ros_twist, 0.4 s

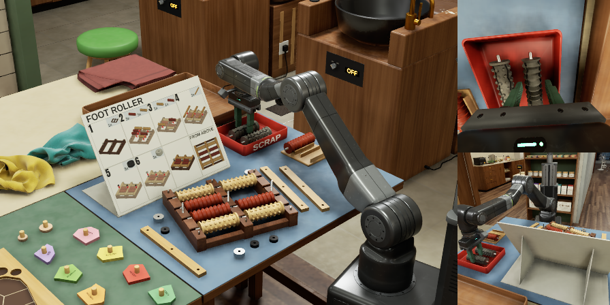R 726 -296 39, 0 0 -100, 97 -23 0, 47. Base. Camera -529 1541 1168, 51 -71 -48, -81 -58 -1

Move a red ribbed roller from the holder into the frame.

twist: {linear: {x: -0.115, y: -0.015, z: 0.089}, angular: {x: 0.00, y: 0.00, z: 0.00}}
gripper: {position: 0.047}
cmd_vel: {linear: {x: 0.000, y: 0.000}, angular: {z: 0.000}}
